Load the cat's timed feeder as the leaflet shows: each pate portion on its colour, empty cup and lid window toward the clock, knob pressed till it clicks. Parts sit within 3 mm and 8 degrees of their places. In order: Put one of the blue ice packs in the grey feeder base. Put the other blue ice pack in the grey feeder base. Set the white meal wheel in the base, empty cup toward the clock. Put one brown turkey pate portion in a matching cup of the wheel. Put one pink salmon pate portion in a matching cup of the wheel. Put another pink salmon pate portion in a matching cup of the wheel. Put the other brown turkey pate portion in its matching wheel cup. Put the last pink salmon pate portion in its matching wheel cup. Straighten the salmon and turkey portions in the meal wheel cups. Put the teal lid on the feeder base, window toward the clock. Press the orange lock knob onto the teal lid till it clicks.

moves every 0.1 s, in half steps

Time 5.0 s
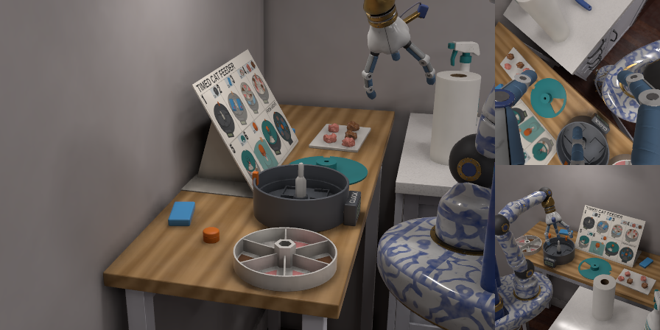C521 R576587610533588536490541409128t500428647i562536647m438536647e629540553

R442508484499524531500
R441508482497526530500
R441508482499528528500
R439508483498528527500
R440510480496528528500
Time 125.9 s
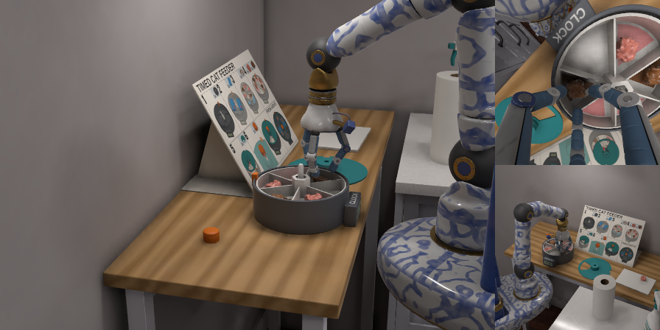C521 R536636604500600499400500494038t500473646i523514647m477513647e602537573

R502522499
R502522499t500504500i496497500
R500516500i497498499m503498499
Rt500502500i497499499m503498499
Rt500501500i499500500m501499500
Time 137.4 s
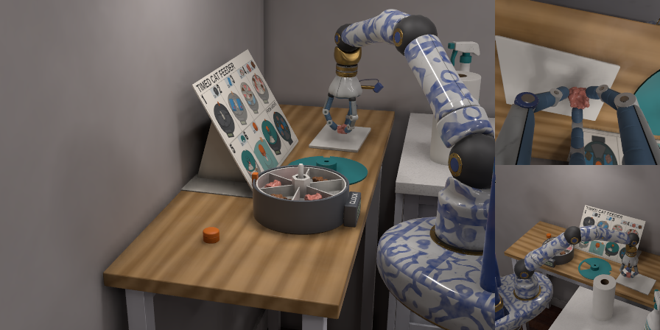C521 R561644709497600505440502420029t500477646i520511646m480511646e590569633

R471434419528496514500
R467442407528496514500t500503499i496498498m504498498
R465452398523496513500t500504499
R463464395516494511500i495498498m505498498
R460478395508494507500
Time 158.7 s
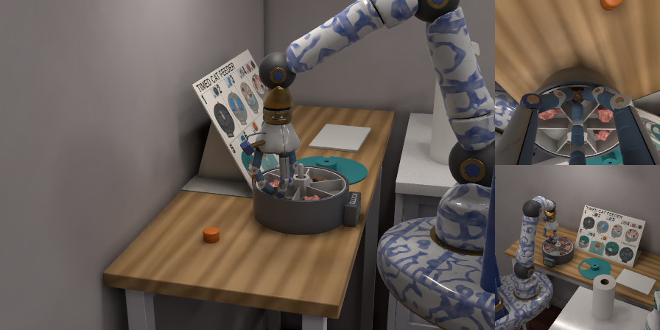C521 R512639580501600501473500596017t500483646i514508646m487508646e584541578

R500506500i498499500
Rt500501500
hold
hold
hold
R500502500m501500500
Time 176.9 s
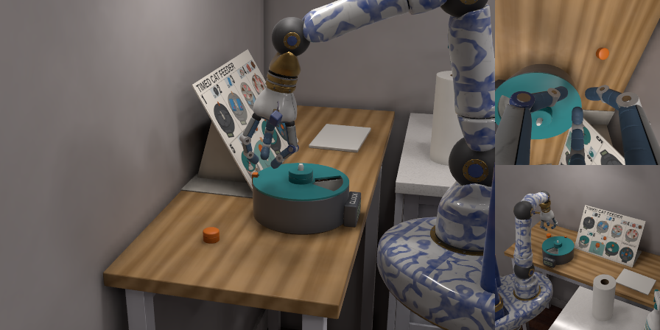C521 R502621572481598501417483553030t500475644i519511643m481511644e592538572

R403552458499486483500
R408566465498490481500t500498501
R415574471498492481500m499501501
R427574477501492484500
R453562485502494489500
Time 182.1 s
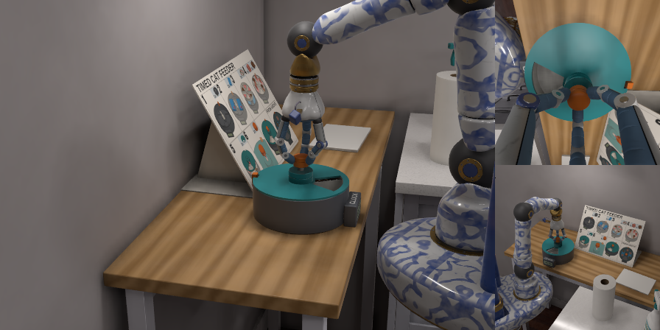C521 R525627593499600500430499571026t500480645i519512646m482511646e599537573

R500516500
R500516500
R500516500
R500520500
Rt500536475i457474459
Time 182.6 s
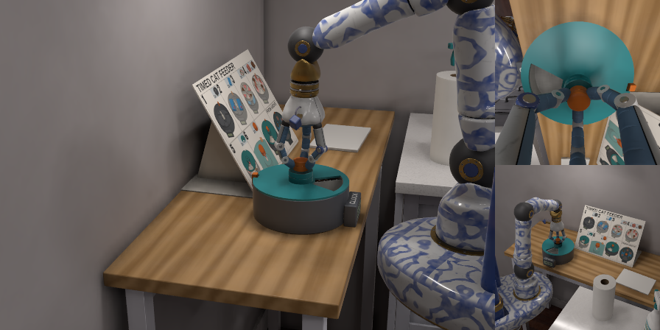C521 R525629593499600501430498571026t500481645i519512645m482511645e599537573

hold
hold
R501520504500500500500
R501522504498498501500
R501524504
R501526504
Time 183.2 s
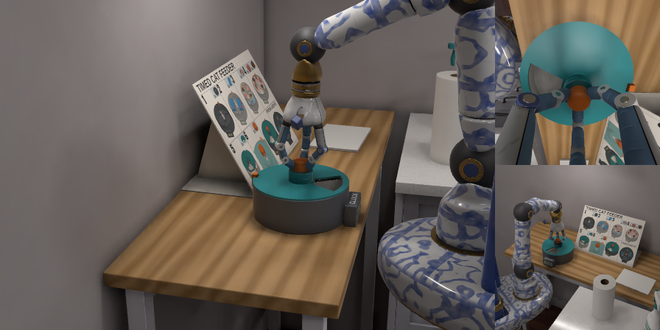C521 R525629593497600500429498570026t500481645i520512645m483511645e599537573

hold
hold
R501516504
R502508503500500500500t500528483i464479473m535479472
R502504503t500510495i485492493m514492493
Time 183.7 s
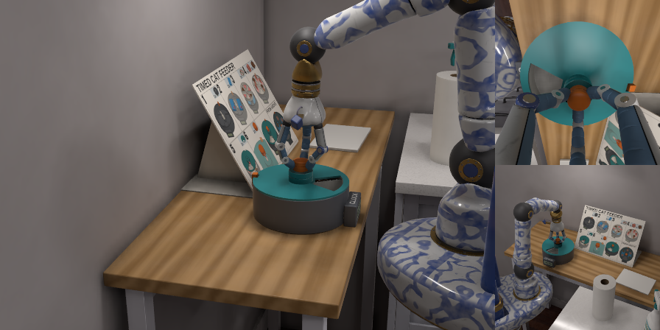C521 R525629593497600500429498570026t500480645i520512646m483511645e600537573

R502502503t500499500i499500500m500500501
R501500502t500499500i500501500m499500500
R501498502t500499500i500501500m499500500
R501498502t500499499i500501499m498501499
R501494502t500495500i503502500m494503500
R501482502t500492501i504503500m493503501
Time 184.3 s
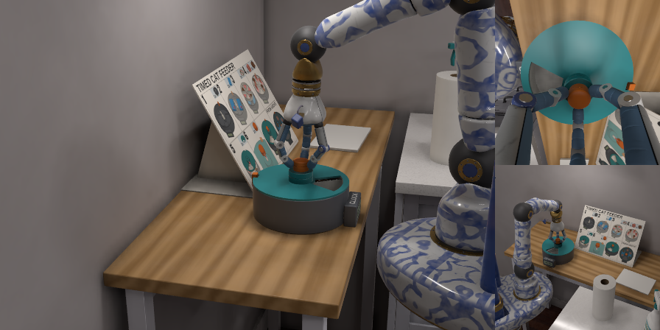C521 R526628594497600500429498570035t500476645i524514646m480513645e600537572

R502466499t500494501i503502500
R502444499500500503500t500491501i506504500m492504501
R503422500501500504500t500488501i510505500m489506500
R506408501502500506500t500484501i513508500m485508500
R509402498502500509500t500483500i515509500m484509500
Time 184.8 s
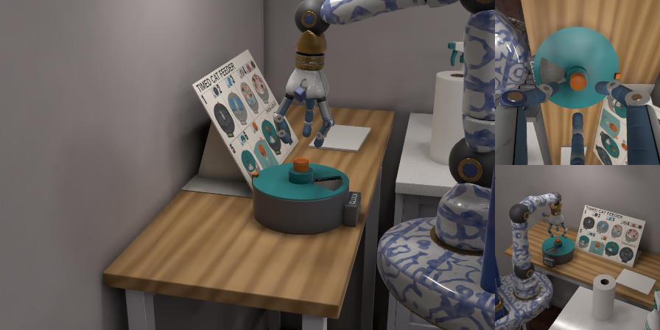C521 R526612594494600501429495570065t500459647i535520646m466520646e606536569

R513404497503500513500t500482500i516509500m484509500
R518410497506500518500t500482500i516509500m484509500
R521432494507500522500t500483500i516509500m484509500
R524456492507500525500t500483500i516509500m484509500
R522478496506500521500t500482500i516509500m484509500
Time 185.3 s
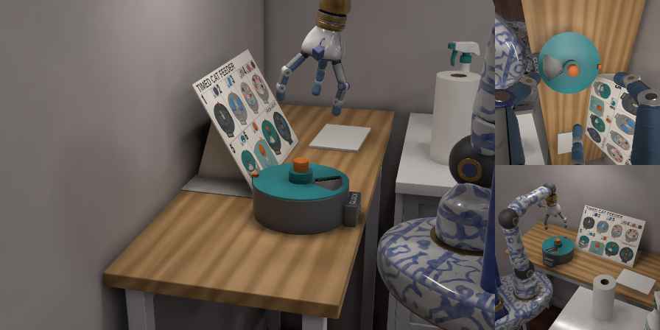C521 R530593592477597506431480570123t500430647i560535647m441534647e620537560

R516490498505500514500t500490500m488507499
R506498498502500506500t500494500
Rm498501500
R500500500
hold
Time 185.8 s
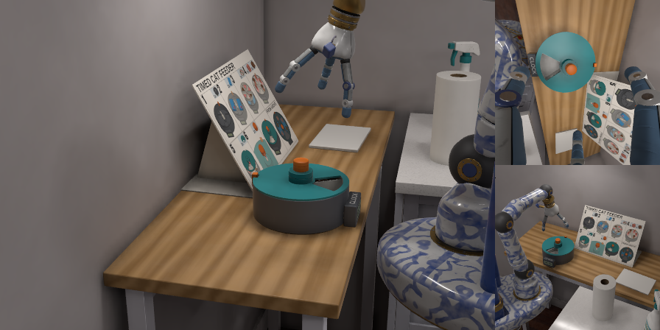C521 R532591592471595508433474569142t500418647i571541647m428541646e625538557

hold
hold
hold
hold
hold
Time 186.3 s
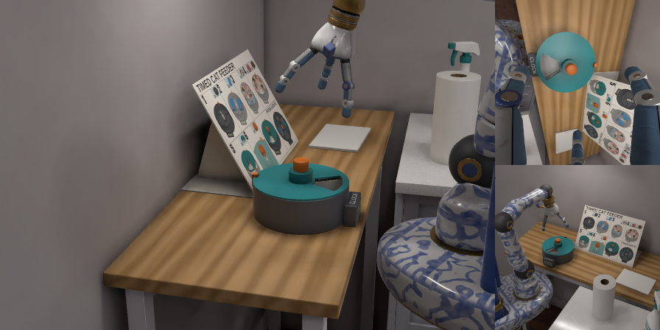C521 R532591592471595508433474569142t500418647i571541647m429541647e625538557

hold
hold
hold
hold
hold
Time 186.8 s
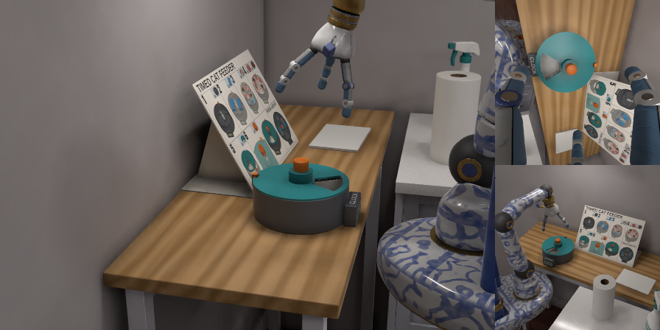C521 R532591592471595508433474569142t500418647i571541647m429541647e625538557

done
